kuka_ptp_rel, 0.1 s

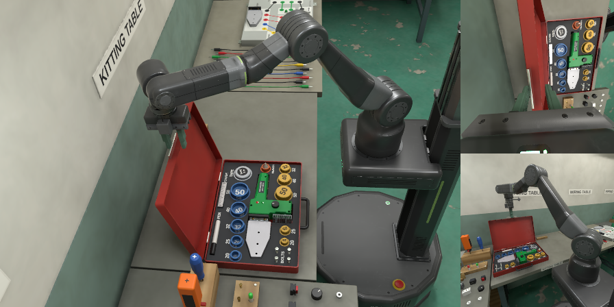R joints -29 49 38 2 95 -60, 653 262 314, -6 0 -100, -100 1 6, 32. Torso joints 435. Base. Camera 313 1118 1191, 15 -68 -72, -99 -12 -9

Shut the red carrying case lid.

PTP_REL {A1 -0.66, A2 -1.99, A3 3.30, A4 -0.48, A5 -2.21, A6 0.59}
GRIP(32.0)
